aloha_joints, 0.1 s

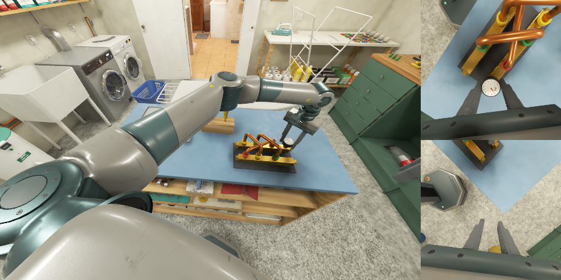R joints 106 60 -99 106 -81 93 -14, 569 -379 234, 0 0 -100, 86 -50 0, 36. L joints 87 -2 -95 59 -90 84 -140, 688 -90 88, -1 0 -100, 36 93 0, 49. Torso joints 777. Base. Head 28 49. Camera 124 34 618, 57 31 -76, 48 -88 0
[1.510, -0.039, -1.655, 1.029, -1.577, 1.470, -2.438, 0.38, 1.851, 1.045, -1.724, 1.846, -1.418, 1.618, -0.248, 0.28, 0.777, 0.000, 0.000, 0.000, 0.496, 0.860]

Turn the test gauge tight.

[1.510, -0.042, -1.655, 1.021, -1.576, 1.472, -2.443, 0.56, 1.850, 1.045, -1.724, 1.846, -1.418, 1.618, -0.248, 0.28, 0.777, 0.000, 0.000, 0.000, 0.495, 0.860]
